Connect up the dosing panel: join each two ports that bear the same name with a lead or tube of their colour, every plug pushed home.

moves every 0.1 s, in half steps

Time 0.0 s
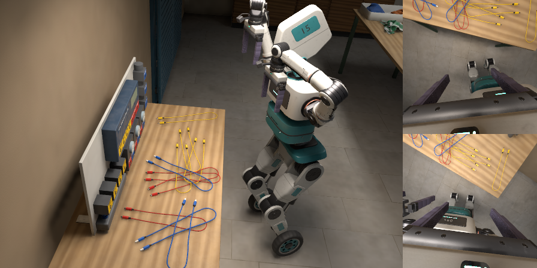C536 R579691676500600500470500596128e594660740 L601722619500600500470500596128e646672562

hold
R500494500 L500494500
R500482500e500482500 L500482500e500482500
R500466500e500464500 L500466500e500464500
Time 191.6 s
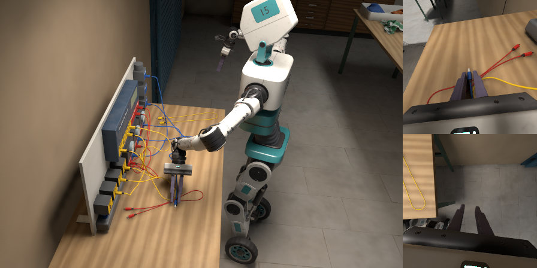C536 R553771799476597506526500597032e644712795 L496813543497567426400500504021e532721545

L501500504
hold
hold
L500500500500500500479
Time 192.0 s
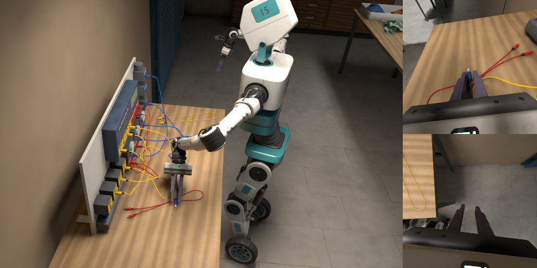C536 R553771799476597506526500597032e644712795 L496813544497567426400500504021e532721546

hold
hold
hold
hold
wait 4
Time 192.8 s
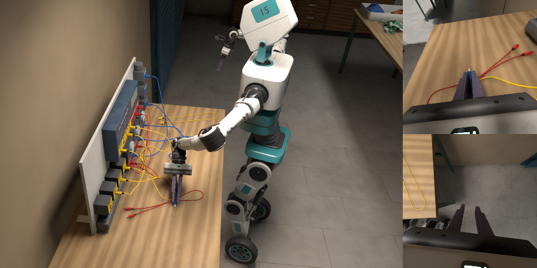C536 R553771799476597506526500597032e644712795 L496813544497567426400500504012e532721546

L498502499500500500510
L498502499500500500508
hold
hold
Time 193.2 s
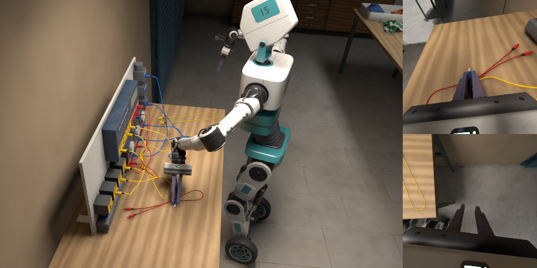C536 R553771799476597506526500597032e644712795 L496813544497567426400500504019e532722546

hold
hold
L500500500500500500481
hold
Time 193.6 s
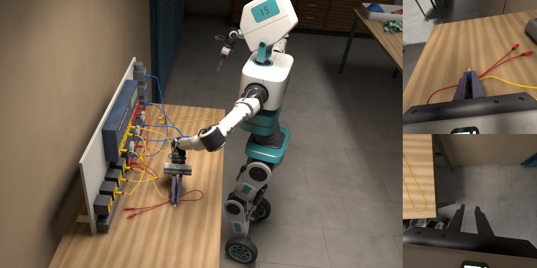C536 R553771799476597506526500597032e644712795 L496813544497567426400500504011e532722546

hold
hold
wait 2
L499494504
L498484506
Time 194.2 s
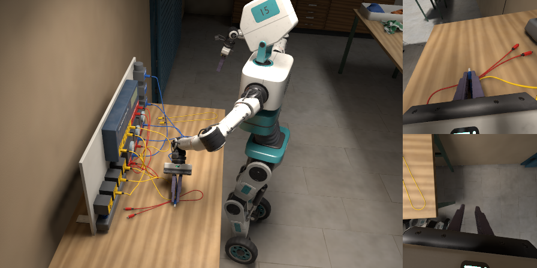C536 R553771799476597506526500597032e644712795 L496813544497567426400500504011e532721546

L500472506
L503462511500502500500
L502460526500506500500
L504460539498508499500
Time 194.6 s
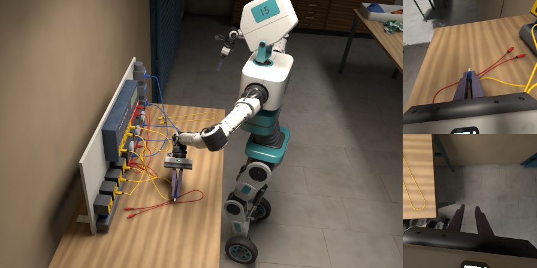C536 R553771799476597506526500597032e644712795 L496805547495567426400500506011e534720544

L509466556498514499500
L511472569500520500500
L512474578500522500500
L511476582500524500500e461504534
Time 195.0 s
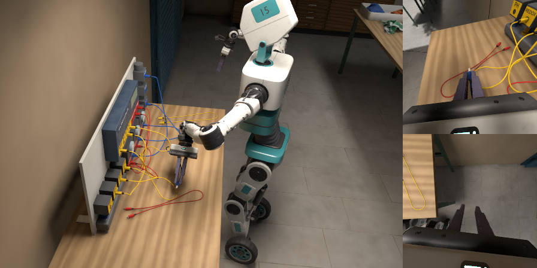C536 R553771799476597506526500597032e643712795 L498798562485567427402499520011e530720547

L511476582500524500500
L513476582500522500500e453502546
L515476583500522500500e442484559
L510476583498524499500e435472575
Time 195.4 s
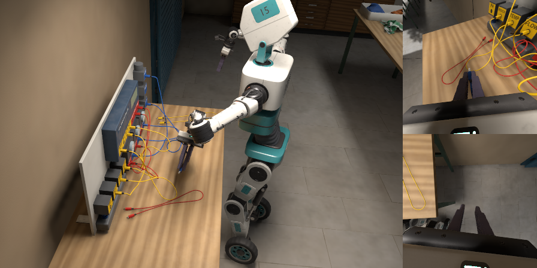C536 R553771799476597507526500597032e643712795 L501793581471567432408499538011e519719557

L506474582498524499500e439468581
L501474580501524498500e450466580
L491474579501524498500e460470575
L480472580500524500500e470476572
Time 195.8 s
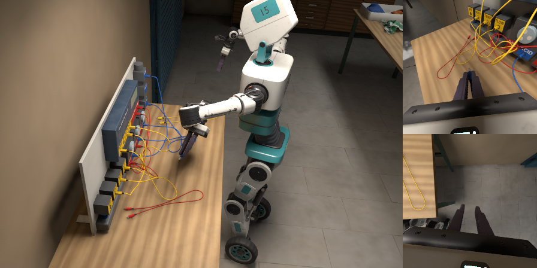C536 R553771799476597506526500597032e643712795 L501788597460567437415499553011e507712575

L473472582500524500500e475474563
L471470581501524498500e482464566
L471468581500524500500e485454565
L471470581500524500500e491458560
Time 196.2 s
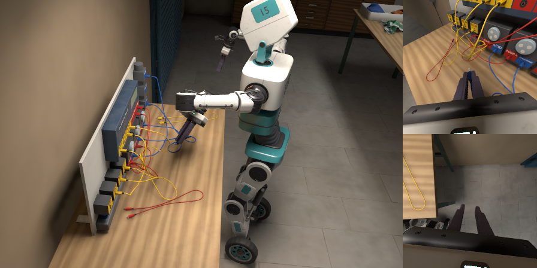C536 R553771799476597507526500597032e643712795 L494780617448566446428500569011e503705590

L471472581500524500500e496452558
L469470580502524501500e501454553
L469470580502524501500e503466543
L471470581500524500500
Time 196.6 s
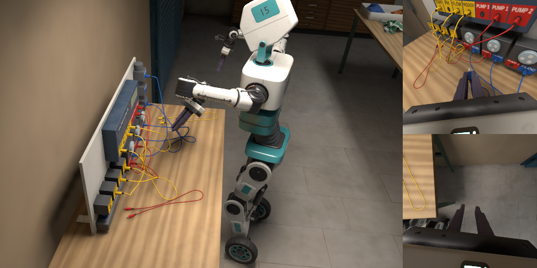C536 R553771799476597506526500597032e643712795 L488774635439566456442500581011e502696602

L471470581500526500500
L473470582500526500500
L472470584502524501500
L470470583502524501500e507478530
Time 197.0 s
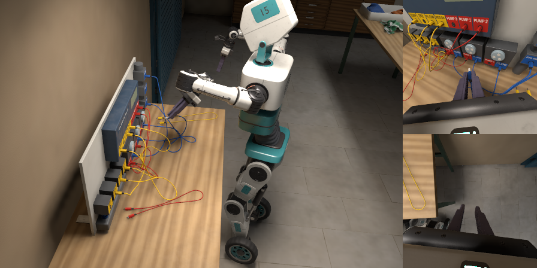C536 R553771799476597506526500597032e643712795 L482768651433567467456500590011e503692610

L471470581500526500500e510476528
L473470582500526500500
L473470580503524497500
L471472575503522491500
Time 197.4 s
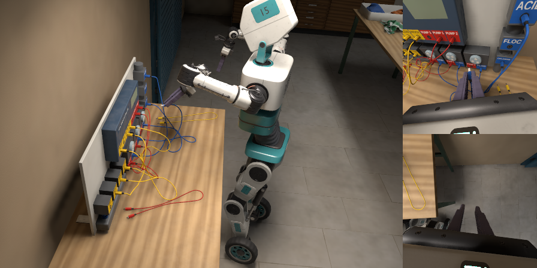C536 R553771799476597506526500597032e643712795 L475760671428567482475500597011e505688616

L465476566505520478500
L462480557506518470500
L456484551504516476500
L453488547502516488500
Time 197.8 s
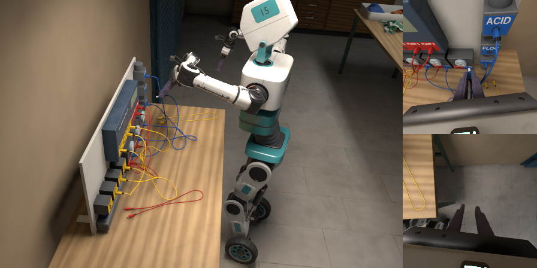C536 R553771799476597506526500597032e643712795 L466756684440580493489500599011e505688615

L461494548501516511500
L475496549501516530500
L503504547501516530500
L522510541501516522500
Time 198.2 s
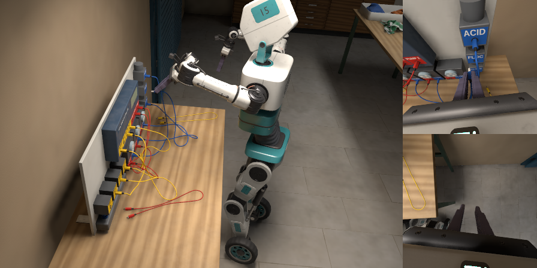C536 R553771799476597506526500597032e643712795 L461755695429571501501500600011e505690622

L512514527500512513500
L494512517501508504500
L475506511500504500500
L465502505
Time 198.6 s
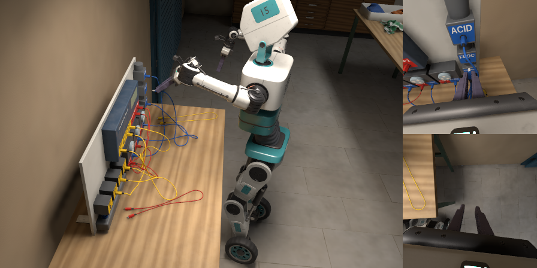C536 R553771799476597506526500597032e643712795 L460757700426566506507500600011e505692624

L474500502
L487500500
L496498501
hold
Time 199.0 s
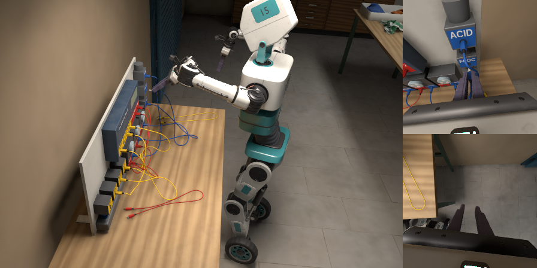C536 R553771799476597506526500597032e643712795 L457757700426567506508500600011e505693624

hold
hold
hold
L490502499
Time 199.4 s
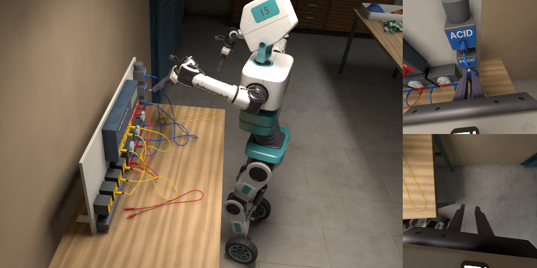C536 R553771799476597506526500597032e643712795 L457757700426567506508500600011e505693624

L480502497
L477502499e501496498
L483500501e501496498
L485498501
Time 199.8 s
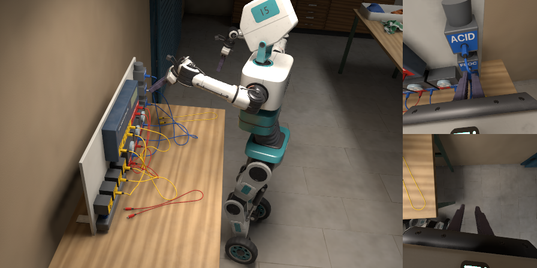C536 R553771799476597506526500597032e643712795 L452757700426567506508500600011e505693623

L485502501
L489500503
hold
hold
